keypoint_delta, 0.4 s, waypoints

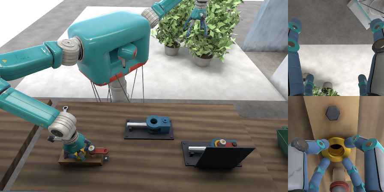R -273 671 317, 0 100 0, 77 0 64, 35, tips 0 -24 121, 26 0 122, 0 25 121, -25 0 121. L 301 378 921, 0 100 0, -72 0 -70, 126, tips 0 73 123, 73 0 123, 0 -73 123, -73 0 123. Base. Camera 727, 1 70 71, 100 -1 0

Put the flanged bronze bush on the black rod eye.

R499485500512500511489500491t500522488i465500479m500468480r533500479 L500500500
